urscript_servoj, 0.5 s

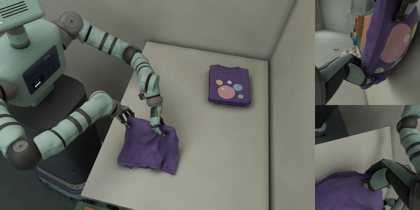R joints 93 45 -79 108 -124 62 137, 498 5 110, 54 -13 -83, -20 94 -27, 5, tips 14 33 103, 18 49 104, 3 52 104. L joints 65 29 -35 86 71 -73 -18, 638 34 117, 55 7 -83, -20 98 -5, 4, tips 12 -31 104, 18 -48 106, 4 -48 105. Torso joints 223. Base. Camera 866 -495 1018, -27 55 -79, 90 44 0
servoj([1.6291, 0.7800, -1.3715, 1.8764, -2.1590, 1.0881, 2.3844]) # right
rq_move(240) # right
set_thumb([0.014, 0.033, 0.103]) # right
set_index([0.018, 0.049, 0.104]) # right
set_middle([0.003, 0.052, 0.104]) # right
servoj([1.1258, 0.5107, -0.6154, 1.4945, 1.2437, -1.2663, -0.3161]) # left
rq_move(242) # left
set_thumb([0.012, -0.031, 0.104]) # left
set_index([0.018, -0.048, 0.106]) # left
set_middle([0.004, -0.048, 0.105]) # left
set_torso([0.223])
set_base([0.000, 0.000, 0.0000])

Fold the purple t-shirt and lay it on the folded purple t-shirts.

servoj([1.6629, 0.6453, -1.4361, 1.8094, -2.2488, 1.1474, 2.4404]) # right
rq_move(255) # right
set_thumb([0.014, 0.043, 0.099]) # right
set_index([0.017, 0.042, 0.102]) # right
set_middle([0.003, 0.050, 0.103]) # right
servoj([1.0604, 0.5625, -0.6010, 1.5213, 1.2842, -1.2445, -0.3662]) # left
rq_move(255) # left
set_thumb([0.014, -0.046, 0.098]) # left
set_index([0.017, -0.036, 0.101]) # left
set_middle([0.004, -0.042, 0.103]) # left
